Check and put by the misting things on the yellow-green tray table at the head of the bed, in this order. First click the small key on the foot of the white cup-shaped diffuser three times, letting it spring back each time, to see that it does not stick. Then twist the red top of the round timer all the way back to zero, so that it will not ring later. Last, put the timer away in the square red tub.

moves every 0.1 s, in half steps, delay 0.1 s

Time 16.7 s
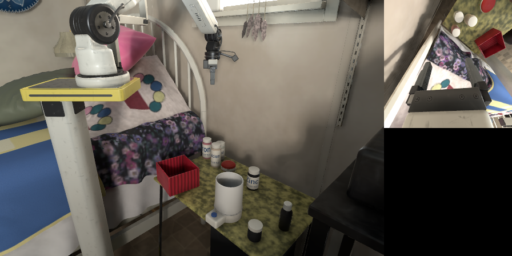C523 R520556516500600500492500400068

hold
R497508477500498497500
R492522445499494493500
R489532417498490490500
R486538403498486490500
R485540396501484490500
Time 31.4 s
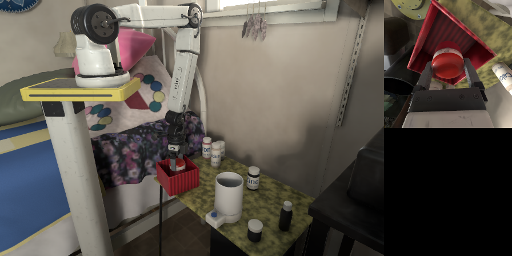C523 R481630453500600500534500594061

R501532501
R500516500
hold
hold
R500504500500500500510
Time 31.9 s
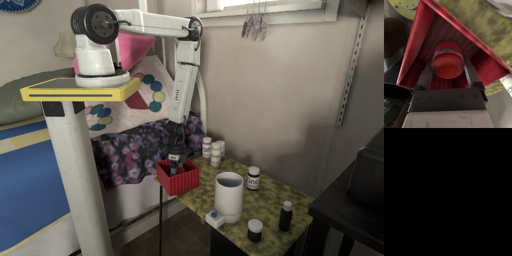C523 R481635453500600500534500594061

hold
hold
R500500500
R500496500
R500480500
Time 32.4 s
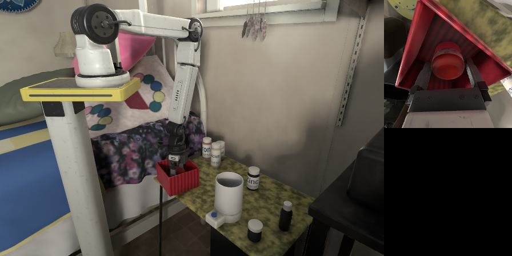C523 R481636453500600500534500594068

R500460500
R501432501
R500414500
R500418500
R500436500
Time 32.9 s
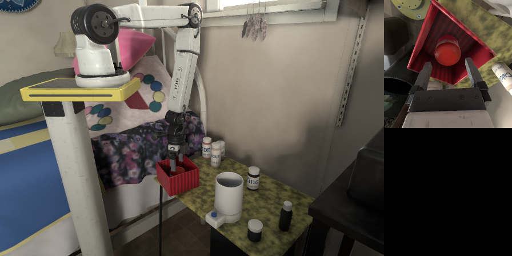C523 R481621453500600500534500594068

R500458500
R499474499
hold
hold
R501500501
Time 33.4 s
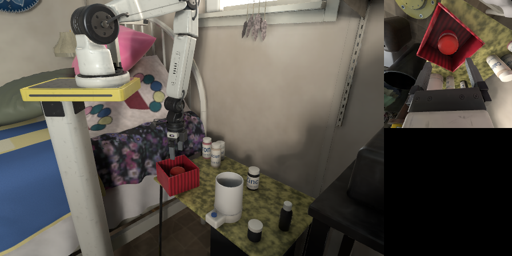C523 R481612453500600500534500594068

hold
hold
hold
hold
hold
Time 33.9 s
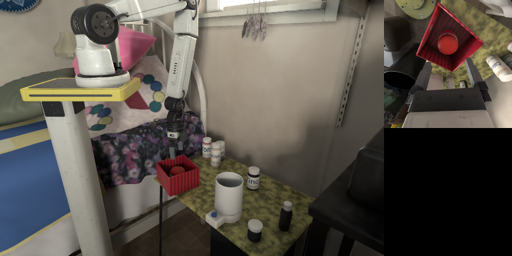C523 R481612453500600500534500594068

hold
hold
hold
hold
hold
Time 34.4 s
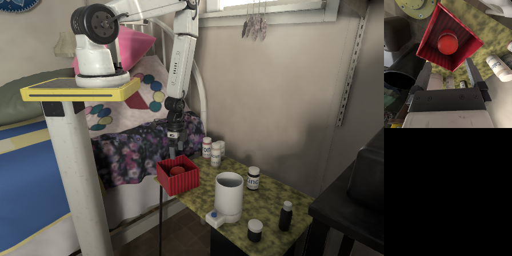C523 R481612453500600500534500594068

hold
hold
hold
hold
hold
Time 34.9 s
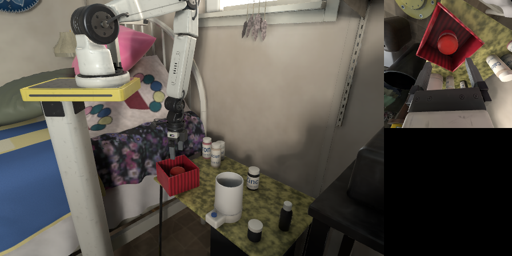C523 R481612453500600500534500594068

hold
hold
hold
hold
hold
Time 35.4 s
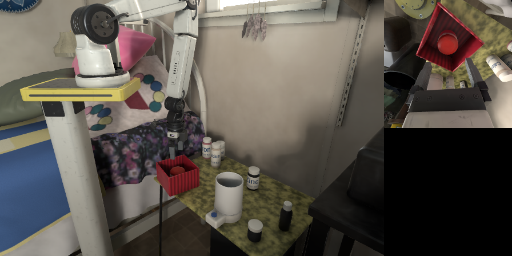C523 R481612453500600500534500594068

done
